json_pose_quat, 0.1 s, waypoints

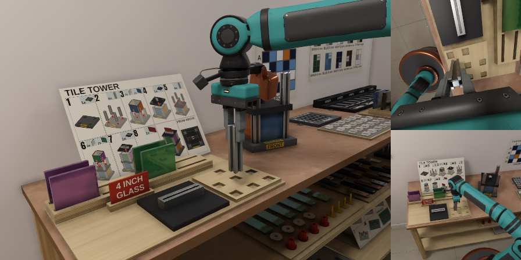R 407 315 156, 0 0 -100, 98 19 0, 24. Base. Camera -189 708 371, 87 -42 -27, -45 -89 -5
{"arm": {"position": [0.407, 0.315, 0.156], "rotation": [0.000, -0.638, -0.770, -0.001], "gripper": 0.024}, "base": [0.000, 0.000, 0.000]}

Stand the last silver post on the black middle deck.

{"arm": {"position": [0.481, 0.268, 0.193], "rotation": [0.000, -0.638, -0.770, 0.001], "gripper": 0.000}, "base": [0.000, -0.001, 0.000]}
